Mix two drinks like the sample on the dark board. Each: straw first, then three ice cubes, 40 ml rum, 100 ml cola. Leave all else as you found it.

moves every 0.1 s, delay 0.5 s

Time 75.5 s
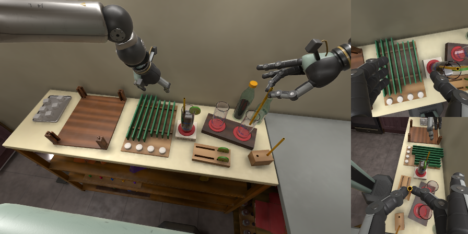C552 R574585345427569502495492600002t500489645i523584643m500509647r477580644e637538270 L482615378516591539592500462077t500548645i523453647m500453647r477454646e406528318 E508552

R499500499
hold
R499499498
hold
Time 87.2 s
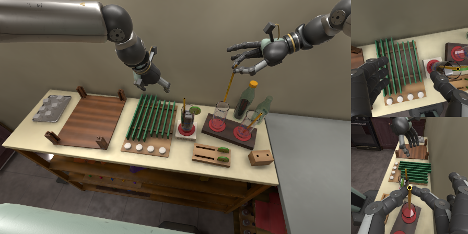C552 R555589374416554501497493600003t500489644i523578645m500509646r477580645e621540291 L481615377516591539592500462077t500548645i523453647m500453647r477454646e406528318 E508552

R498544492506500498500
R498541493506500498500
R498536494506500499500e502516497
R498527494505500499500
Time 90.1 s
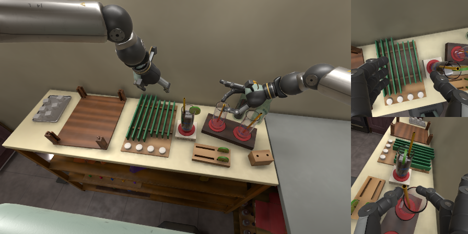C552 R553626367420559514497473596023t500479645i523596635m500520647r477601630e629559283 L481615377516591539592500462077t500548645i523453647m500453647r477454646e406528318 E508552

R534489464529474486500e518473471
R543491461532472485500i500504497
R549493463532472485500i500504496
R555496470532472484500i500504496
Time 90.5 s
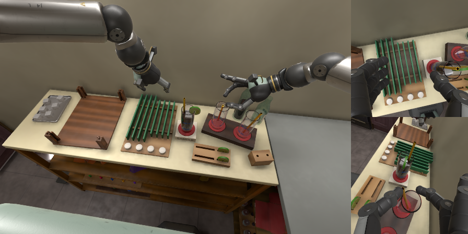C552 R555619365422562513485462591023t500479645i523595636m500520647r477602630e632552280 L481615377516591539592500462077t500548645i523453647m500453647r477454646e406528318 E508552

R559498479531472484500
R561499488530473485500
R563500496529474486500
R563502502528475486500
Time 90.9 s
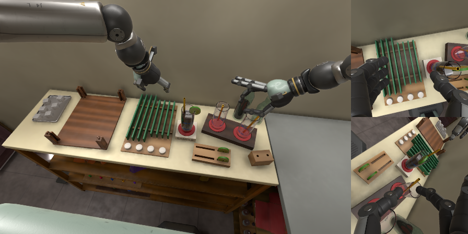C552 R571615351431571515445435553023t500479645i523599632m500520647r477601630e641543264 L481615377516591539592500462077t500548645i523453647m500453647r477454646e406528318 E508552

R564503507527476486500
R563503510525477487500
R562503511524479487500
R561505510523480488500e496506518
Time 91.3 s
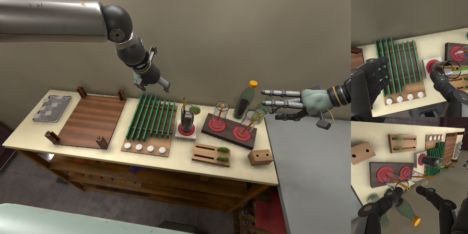C552 R597615344439576524421439495023t500479645i523602629m500520647r477601630e646543250 L481615378516591539592500462077t500548645i523453647m500453647r477454646e406528318 E508552

R557507507522481489500
R549507503518485491500
R538505500514489493500
R524503497509493495500
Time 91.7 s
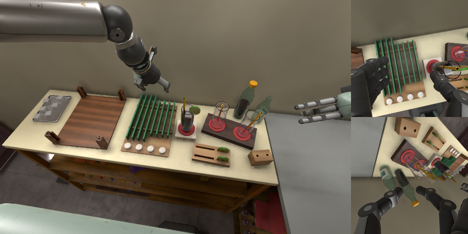C552 R625617348443575534423465447023t500479645i523602629m500520647r477601630e646543250 L481615378516591539592500462077t500548645i523453647m500453647r477454646e406528318 E508552

hold
R500499499
hold
hold
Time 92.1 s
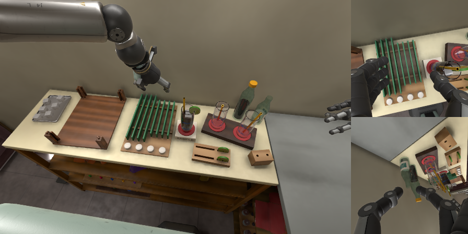C552 R648620351444571542436494424023t500479645i523602629m500520647r477601630e643545257 L481615378516591539592500462077t500548645i523453647m500453647r477454646e406528318 E508552

B500504499
B501517496
B502533492
R493495499 B503544490
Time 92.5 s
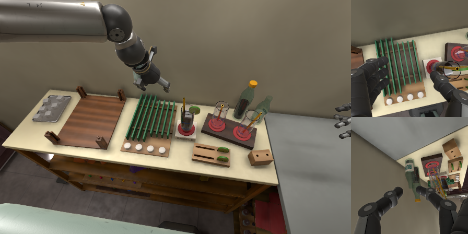C552 R653620351444571543439500421023t500479645i523602629m500520647r477601630e643546258 L481615378516591539592500462077t500548645i523453647m500453647r477454646e406528318 E508552

B503545490
B503538492
R502501498500500500500 B502523495
hold
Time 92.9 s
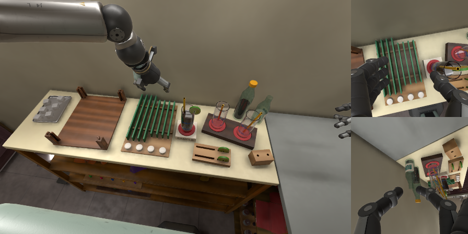C552 R652622351444570543439500421023t500479645i523602629m500520647r477601630e638546258 L480615378515591539592501462077t500548645i523453647m500453647r477454646e401528319 E508552

hold
hold
hold
hold
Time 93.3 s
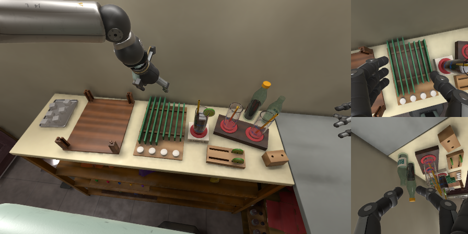C552 R654619351445571543439501421023t500479645i523602629m500520647r477601630e648546257 L483615377517590539592499462077t500548645i523453647m500453647r477454646e410528317 E508552

hold
hold
hold
hold
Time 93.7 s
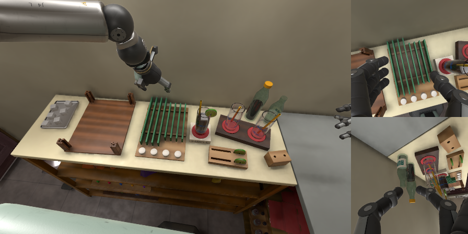C552 R652622351444570543439500421023t500479645i523602629m500520647r477601630e641546258 L481615377516591539592501462077t500548645i523453647m500453647r477454646e404528318 E508552

hold
Lt500502500i500496500m500499500r500496501
Lt500509502i500487500m500492501r500485500
Lt500518502i500464495m500483501r500464496
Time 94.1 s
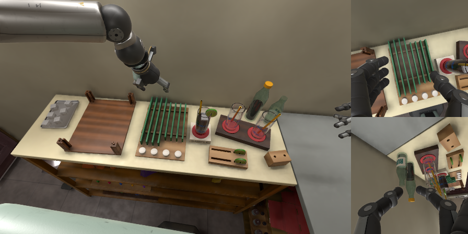C552 R653620351444571543439500421023t500479645i523602629m500520647r477601630e644546258 L481615378516591539592500462077t500548645i523453647m500453647r477454646e407528318 E508552

Lt500521501i500457490m500477500r500453486
Lt500519499i500462486m500480499r500459483
Li500477487r500477487
Lt500508498i500487490r500489491
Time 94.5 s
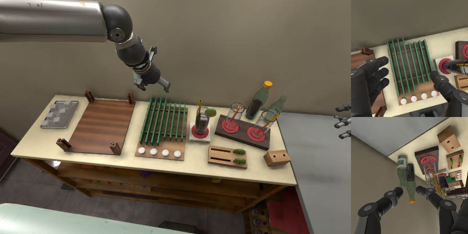C552 R653621351444571543439500421023t500479645i523602629m500520647r477601630e643546258 L481615378516591539592500462081t500550645i523450647m500451647r477449647e405528318 E508552

R498498499 Li500492493
Li500495496
L490502500500499500500t500497500m500504500
L478505503501498500500t500493500m500507500
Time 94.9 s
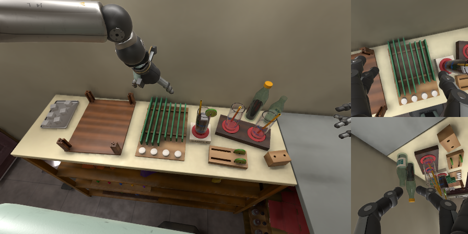C552 R653620351444571543439500421023t500479645i523602629m500520647r477601630e643546258 L481615378516591539592500462126t500571646i523406636m500427647r477402633e406528318 E508552

L463509505502496500500t500490500m500510500r500499500
L449512507502495500500t500489499m500510499
L440513509503494500500t500491499m500511499
L436512510503493501500t500492500m500511500
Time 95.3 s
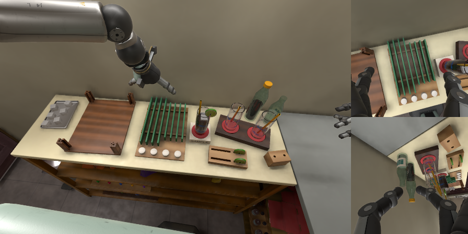C552 R653620351444571543439500421023t500479645i523602629m500520647r477601630e643546258 L481615378516591539592500462126t500575645i523398629m500426647r477398629e405528318 E508552

L436511510503492501500t500494500m500511500e470511477
L435511510504492501500t500494500m500511500e471511475
L435510510504492501500t500494500m500512500e474511475
L436510510504492501500t500493500m500512500
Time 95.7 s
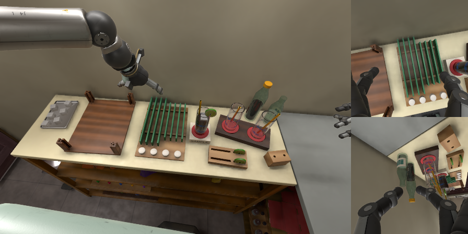C552 R653620351444571543439500421023t500479645i523602629m500520647r477601630e643546258 L464620380513590542595502467108t500564645i523397629m500438647r477397628e392534310 E508552

L435510510504491501500t500492500m500512500
L436510510504491501500t500491500m500512500
L436510510504491501500t500491500m500511500
L436510509504491501500t500491500m500505500
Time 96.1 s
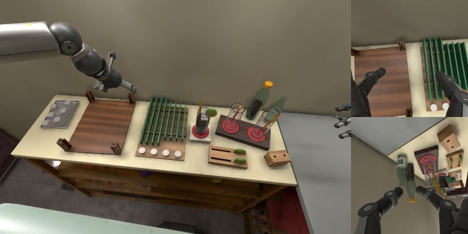C552 R653620351444571543439500421023t500479645i523602629m500520647r477601630e643546258 L436625385507588548598504478088t500557645i523397629m500451647r477397629e379539299 E508552

L436510510504491501500t500491500m500504500e492508487
L437512510504490501500t500491500e496505492
L438512510505490501500t500490500e498505497
L436514510505489501500t500500499m500502500
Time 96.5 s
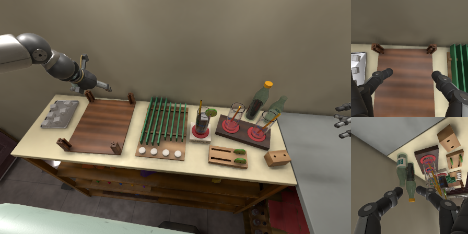C552 R653620351444571543439500421023t500479645i523602629m500520647r477601630e644546258 L408629390499585553599506492067t500549645i523397629m500464647r477397629e371544289 E508552

L437516510505489501500t500497499i500502502m500508498r500502502
L438520509505489501500i500501500m500501500r500501500
L441524509505489501500t500495500m500499500
L445529509506488501500
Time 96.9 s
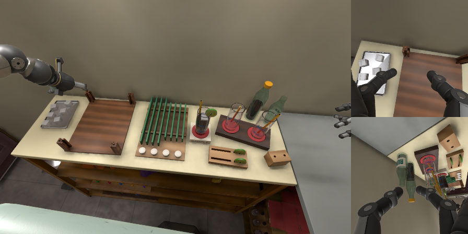C552 R653620351444571543439500421023t500479645i523602629m500520647r477601630e644546258 L380635394490582557600508506053t500540645i523397629m500469647r477397629e368547285 E508552

L453534508506488502500t500495500i500498498
L465539505505489502500m500506499r500497497
L480538503504491501500t500499500m500499500r500495496
L493533500503494500500t500499500i500497498
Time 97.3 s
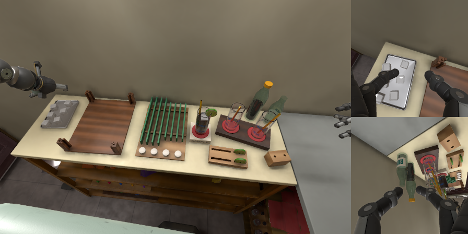C552 R653620351444571543439500421023t500479645i523602629m500520647r477601630e644546258 L353642398480578560597508522046t500537645i523399630m500473646r477399630e370552288 E508552

L500523499r500497498
Li500496496r500497497
L501501499
Li500498498
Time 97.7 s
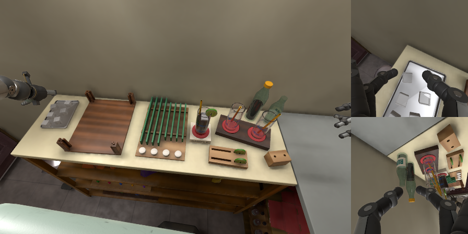C552 R653620351444571543439500421023t500479645i523602629m500520647r477601630e644546258 L334657401468573561592508538042t500532645i523401633m500473646r477402633e378564297 E508552

hold
hold
L503511497500501500500
L505522495500503500500
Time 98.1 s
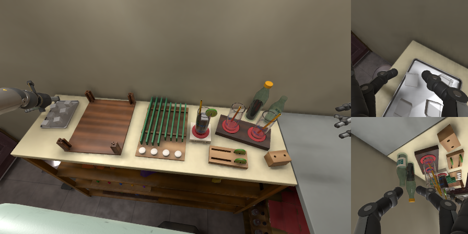C552 R653620351444571543439500421023t500479645i523602629m500520647r477601630e644546258 L332665402466571561591507542044t500532645i523399630m500470646r477399631e380569299 E508552

L504525496
L501520497
L501511498
hold
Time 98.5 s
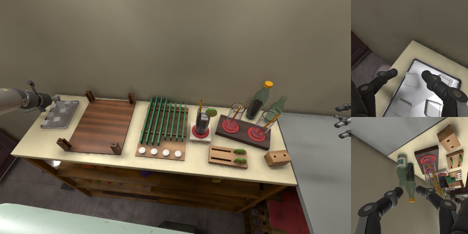C552 R653620351444571543439500421023t500479645i523602629m500520647r477601630e644546258 L333667402467572561591507541044t500532645i523397629m500470646r477397629e381570300 E508552

hold
L500499498
hold
hold
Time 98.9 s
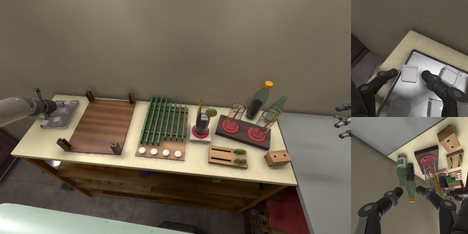C552 R653620351444571543439500421023t500479645i523602629m500520647r477601630e644546258 L334676401468572562592507539044t500532645i523397629m500470646r477397629e385577301 E508552

L500499499t500497500m500503500
Lt500494500m500506500
Lt500490500m500510500
Lt500489500m500511500
Lt500497500m500502500
Lt500496499i500502502m500509498r500502502
Lt500492498i500506505m500516495r500506505
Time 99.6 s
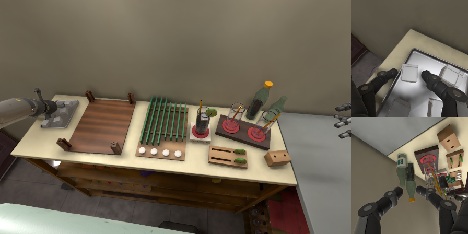C552 R653620351444571543439500421023t500479645i523602629m500520647r477601630e644546258 L334676401468572562592507539038t500529645i523397629m500473646r477397629e385578301 E508552

Lt500490497m500519494
Li500506505r500506505
Lt500491497i500506505m500517494r500506505
L501500499500500500500i500506505r500506505
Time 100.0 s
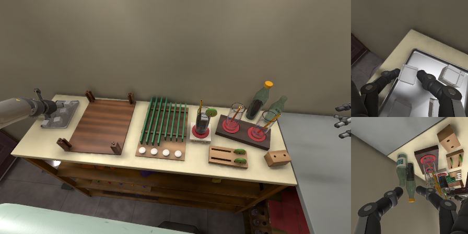C552 R653620351444571543439500421023t500479645i523602629m500520647r477601630e644546258 L334676401468571562592507539029t500523645i523398629m500476647r477398629e385578301 E508552

Li500507505r500507505
Li500507504r500507504
L501493499
L501482499i500505503r500505503
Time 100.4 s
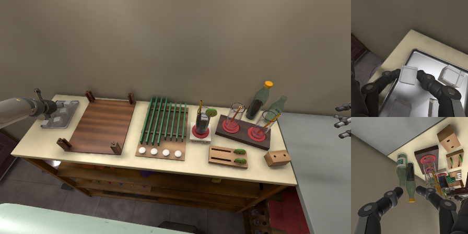C552 R653620351444571543439500421023t500479645i523602629m500520647r477601630e644546258 L334676401467571562592508539024t500521644i523404635m500479646r477404635e385578301 E508552

L501468499500501500500i500507504r500507504
L506459497500503500500t500494498i500507504m500511497r500507504
L516454496500505499500t500495499i500505502m500509498r500504502
L529455495500507499500t500497499m500508498
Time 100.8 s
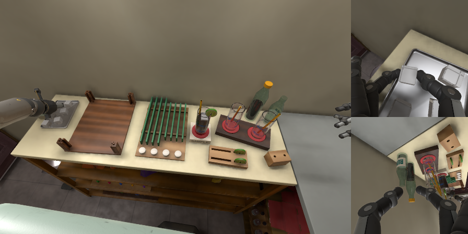C552 R653620351444571543439500421023t500479645i523602629m500520647r477601630e644546258 L334675401468572562592508539024t500521644i523412640m500479646r477413640e384577301 E508552

L541458494500508500500t500495498i500501500m500510497r500501500e482471477
L552462492500509499500t500494498i500501501m500511497e485476479
L559467491500509499500t500492498i500502501m500513496r500502501
L561472491500508499500t500491497m500514495r500502501
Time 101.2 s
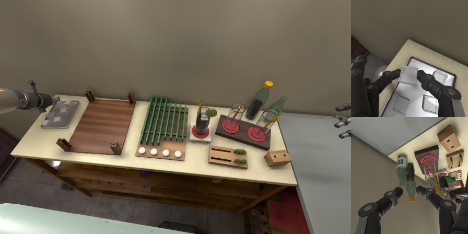C552 R653620351444571543439500421023t500479645i523602629m500520647r477601630e644546258 L338659400470572563593507536024t500521644i523419644m500479646r477419644e375563294 E508552

L563476491499508499500t500490497m500515495
L564480490499508499500
L564482491500507499500t500489497m500515495r500501500
L564484491500507499500t500491497m500513496
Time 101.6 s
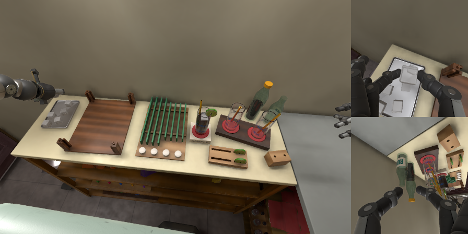C552 R653620351444571543439500421023t500479645i523602629m500520647r477601630e644546258 L359644398479572566597507524024t500521644i523420644m500480646r477420644e368553284 E508552

L564486490500507500500t500492498i500501500m500511497r500501500e509491516
L566487490500507500500t500494498m500510497e513488521
L566488490500507499500t500496499i500499499m500507498r500498499
L566490490499507499500i500496498r500496498
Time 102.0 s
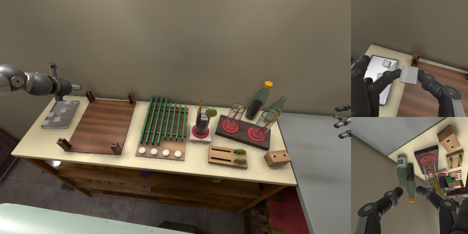C552 R653620351444571543439500421023t500479645i523602629m500520647r477601630e644546258 L387635394487572568599506513023t500521644i523422645m500480646r477422645e367550282 E508552

L565491490499507499500i500495498r500495498
L567491490500507499500i500495498r500496498
L566492490500507499500e531490535
L565493489500507499500e535489535
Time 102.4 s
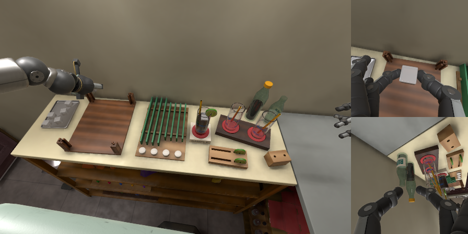C552 R653620351444571543439500421023t500479645i523602629m500520647r477601630e644546258 L416629391495572569600505502024t500521645i523423645m500479647r477423645e371546289 E508552

L565494489500507499500i500498499r500498499e540492536
L565495490500507499500e544492534
L567495490500507499500e547495532
L565495490500507500500e550496529
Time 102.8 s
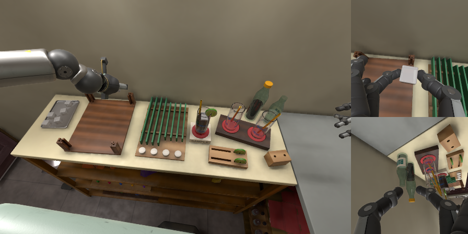C552 R653620351444571543439500421023t500479645i523602629m500520647r477601630e644546258 L444626387502573569600504492024t500522645i523418643m500479647r477418643e381543303 E508552

L565496489499507500500e553496526
L564497490500507499500
L565498489500507499500
L565498489500507499500
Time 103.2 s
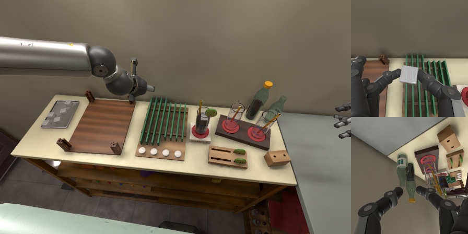C552 R653620351444571543439500421023t500479645i523602629m500520647r477601630e643546258 L473623384510572568598503482024t500522645i523416642m500479647r477416642e399539317 E508552

L565497490500507499500
L565499490500507499500
L565500489500508499500
L565501489500509499500
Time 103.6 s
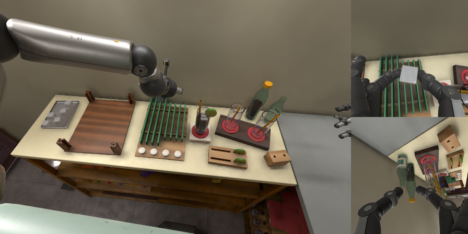C552 R653620351444571543439500421023t500479645i523602629m500520647r477601630e643546258 L502623380517573567596503472024t500522645i523416642m500479647r477416642e421538327 E508552

L564502490500509499500t500494498
L563504490500509499500t500493498i500502501m500509497r500502501
L557505491500509499500t500492498i500504502m500511497r500503502
L546508492500510499500t500491497i500505502m500513496r500504502
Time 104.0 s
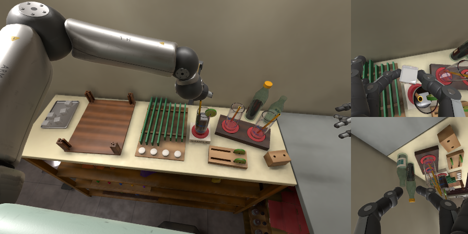C552 R652620351444571543439500421023t500479645i523602629m500520647r477601630e643546258 L532622376525573564592502461024t500522645i523416642m500479647r477416642e444540330 E508552

L529510495501508498500t500490496i500504502m500514495r500504502
L513514497501505498500t500489496m500516494
L502512499t500490496i500502501r500502501
L498504500500501500500t500493498m500511497r500502501
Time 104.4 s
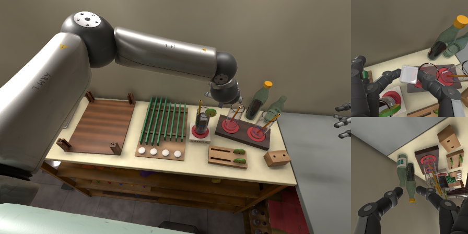C552 R652620351444571543439500421023t500479645i523602629m500520647r477601630e643546258 L560625373534573560586501449024t500521645i523417643m500479647r477417643e464544328 E508552

Lt500496499i500501500m500507498r500501500
Li500497499r500498499
Li500496498r500496498
Li500495498r500495498
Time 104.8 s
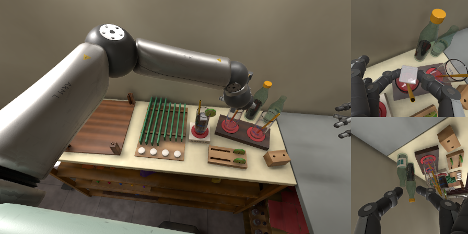C552 R652620351444571543439500421023t500479645i523602629m500520647r477601630e643545258 L568630372540572557582500443023t500521644i523421644m500480646r477421644e469548327 E508552

hold
L497499499
L497499499
hold
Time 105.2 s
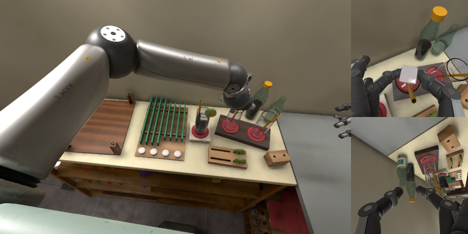C552 R652620351444571543439500421023t500479645i523602629m500520647r477601630e643546258 L568630372540572557582501442024t500521645i523419644m500479647r477419644e469548327 E508552

L498499499
hold
L498500499
L498506499
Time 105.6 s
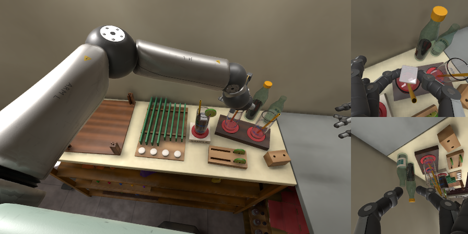C552 R652620351444571543439500421023t500479645i523602629m500520647r477601630e643546258 L568630372540572557582501442024t500521645i523417643m500479647r477417643e469548327 E508552

L497512499
L498509499
hold
L499499499
hold
Lt500496499i500499500m500505499r500499500
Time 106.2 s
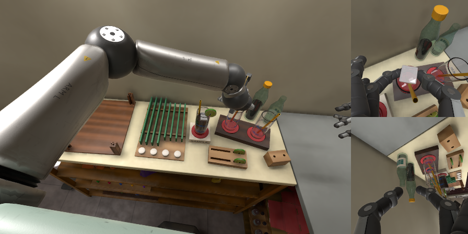C552 R652620351444571543439500421023t500479645i523602629m500520647r477601630e643546258 L568633372540572557582501442024t500521645i523417643m500479647r477417643e469550327 E508552

Lt500499500i500499500m500502500r500499500
Lt500501500i500501500m500499500r500501500
Li500501500r500501500
Lt500501500
Lt500501500m500499500
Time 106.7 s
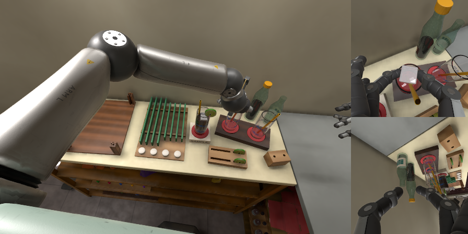C552 R652620351444571543439500421023t500479645i523602629m500520647r477601630e643546258 L567634372540572557582501442024t500521645i523416642m500479647r477416642e469551327 E508552

Lt500504500i500497499m500497500r500497499
Lt500507500i500489494m500494500r500489494
Lt500508500i500487491m500493500r500487491
Li500489492r500489492
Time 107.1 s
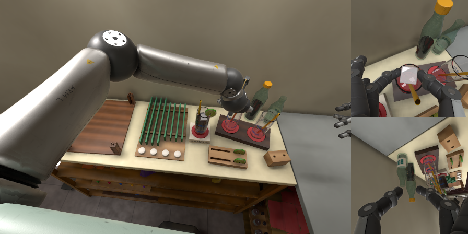C552 R652620351444571543439500421023t500479645i523602629m500520647r477601630e643546258 L568634372540572557582501442027t500523645i523417643m500478647r477417643e469550327 E508552

Li500491493
Li500491492r500495496
L498497499
L498487499
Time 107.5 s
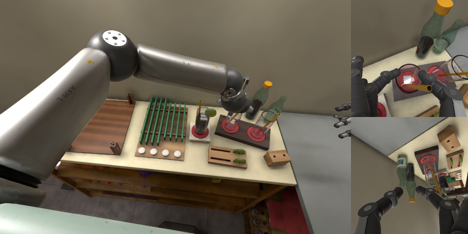C552 R652620351444571543439500421023t500479645i523602629m500520647r477601630e643546258 L568634372540572557582501442037t500528645i523407637m500473647r477407637e469550327 E508552

L498476499i500498498r500496497
L495473497r500496497
L490476496r500496497
L477479497i500495495r500496496
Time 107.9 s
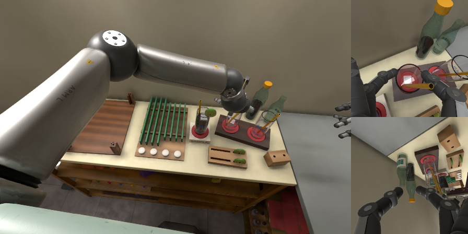C552 R652620351444571543439500421023t500479645i523602629m500520647r477601630e643546258 L567634372540572557582501442043t500531645i523402633m500470647r477404635e469550327 E508552

L462483500
L446485505
L436488509
L433492511e439490499
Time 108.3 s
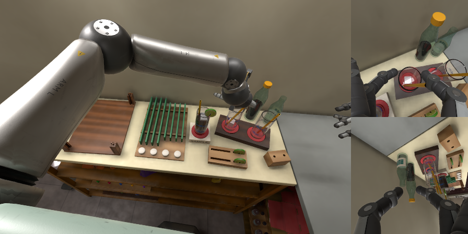C552 R652620351444571543439500421023t500479645i523602629m500520647r477601630e643546258 L566624371540572557582501442043t500531645i523403634m500470647r477401632e466544328 E508552

L432495512e437492494
L432497513500500500500e437497490
L432498514e437500485
L432500514
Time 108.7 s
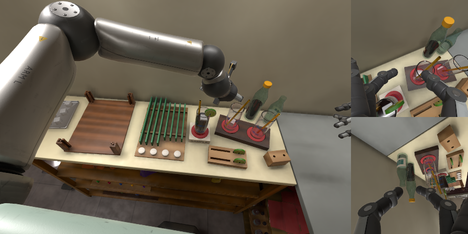C552 R652620351444571543439500421023t500479645i523602629m500520647r477601630e643546258 L545618373540572557582501442043t500531645i523402633m500470647r477398629e445538330 E508552

L432501515
L433502515500498500500
L433503515500495501500
L433505515501493501500e463504475
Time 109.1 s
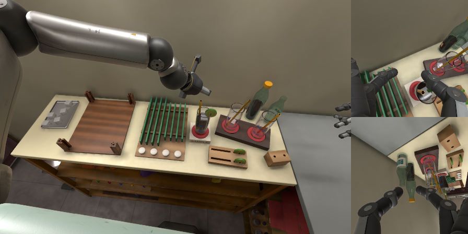C552 R653620351444571543439500421023t500479645i523602629m500520647r477601630e643546258 L516617378540572557582501442043t500531645i523402633m500470647r477398629e418536325 E508552

L435506515501491501500
L434506514500490501500
L434507514500489501500
L433508515501488501500
